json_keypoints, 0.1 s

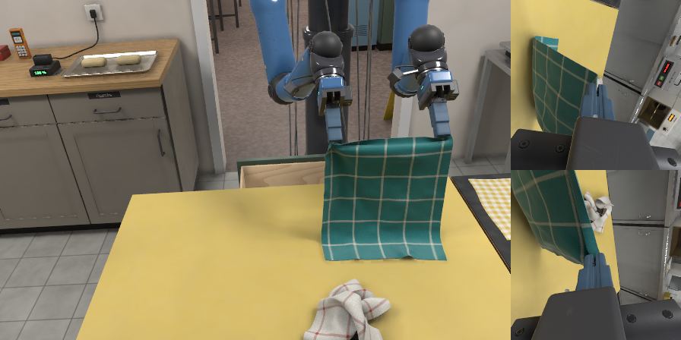R 617 -78 1058, 77 0 -64, 64 0 77, 2. L 619 150 1057, 77 0 -64, 64 0 77, 1. Base. Camera 1492 -210 1547, -84 -4 -54, -1 100 -7
{"right": {"points": [524.3, -78.0, 1134.1, 609.7, -77.6, 1049.0, 623.8, -77.5, 1066.1]}, "left": {"points": [527.1, 150.5, 1133.5, 626.0, 150.3, 1064.6, 612.6, 150.3, 1048.5]}, "base": [0.0, 0.0, 0.000]}

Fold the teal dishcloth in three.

{"right": {"points": [492.6, -77.9, 1114.0, 577.7, -77.7, 1028.7, 592.1, -77.7, 1045.9]}, "left": {"points": [495.5, 150.4, 1113.3, 594.6, 150.3, 1044.6, 580.5, 150.3, 1027.9]}}
